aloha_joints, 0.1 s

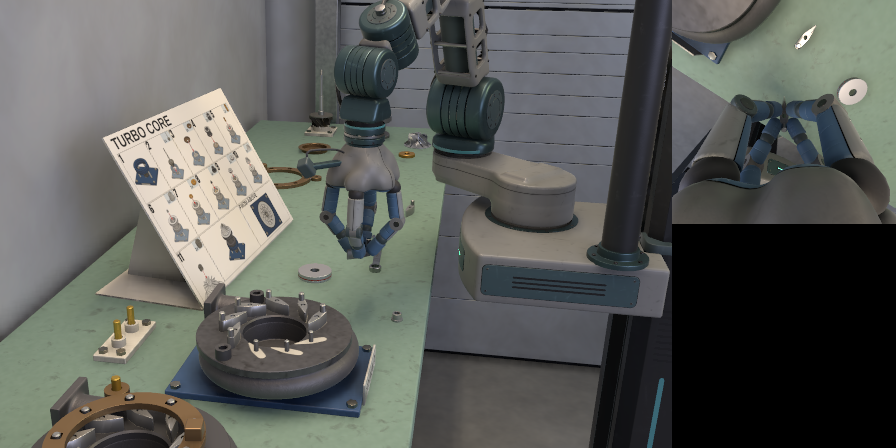R joints 40 -108 14 111 0 54 161, 323 219 112, 1 0 -100, -6 -100 0, 14, tips 0 -16 157, 17 0 157, 0 17 157, -17 0 156. Torso joints 573. Base. Camera 160 1299 555, 17 -92 -35, -98 -19 1
[0.701, -1.883, 0.246, 1.943, 0.008, 0.950, 2.802, 0.09, 0.000, -0.016, 0.157, 0.017, 0.000, 0.157, 0.000, 0.017, 0.157, -0.017, 0.000, 0.156, 0.573, 0.000, 0.000, 0.000]

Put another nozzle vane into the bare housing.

[0.572, -1.811, 0.356, 1.732, 0.010, 1.052, 2.911, 0.00, 0.000, -0.007, 0.153, 0.002, 0.000, 0.149, 0.000, 0.003, 0.149, -0.005, 0.000, 0.150, 0.573, 0.000, 0.000, 0.000]
